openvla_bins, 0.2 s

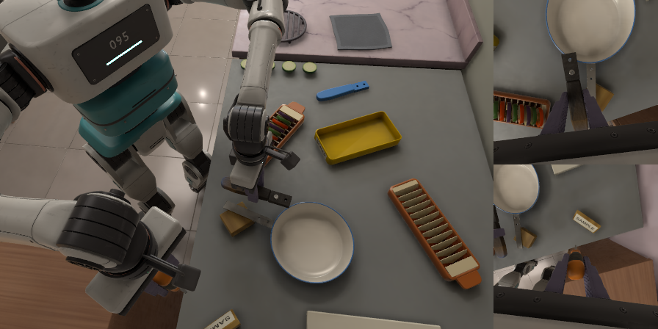R -134 194 540, 4 50 87, -53 75 -40, 28. L 22 63 774, 8 52 85, -34 82 -47, 31. Base. Camera 798, -4 -50 -86

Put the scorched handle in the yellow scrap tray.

128 128 128 128 128 128 0 158 109 135 128 119 114 0 128 128 128
